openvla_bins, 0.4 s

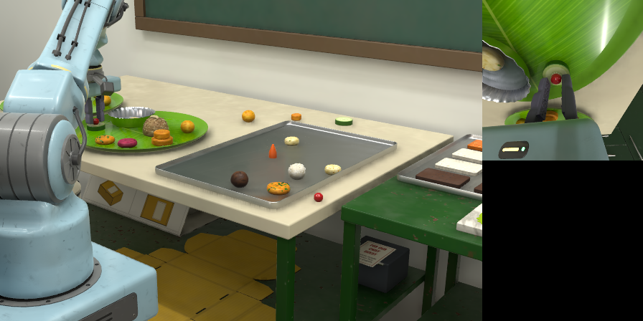R -343 -98 1559, 0 95 32, -65 24 -73, 20. Camera 435, 0 -95 -32

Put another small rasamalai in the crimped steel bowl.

127 127 126 128 128 128 73
